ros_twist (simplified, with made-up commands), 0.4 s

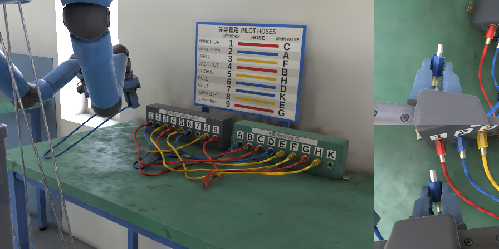R 662 -67 144, 32 -12 -94, -34 -94 0, 17. L 683 68 115, 25 -43 -87, -23 -90 37, 17. Base. Camera -868 -783 495, 92 29 -25, 31 -95 2

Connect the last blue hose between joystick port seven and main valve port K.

right_twist: {linear: {x: -0.062, y: -0.223, z: 0.014}, angular: {x: 0.01, y: 0.01, z: 0.19}}
right_gripper: {position: 0.000}
left_twist: {linear: {x: -0.045, y: -0.025, z: 0.021}, angular: {x: 0.19, y: -0.05, z: 0.12}}
left_gripper: {position: 0.000}
cmd_vel: {linear: {x: 0.000, y: 0.000}, angular: {z: 0.000}}
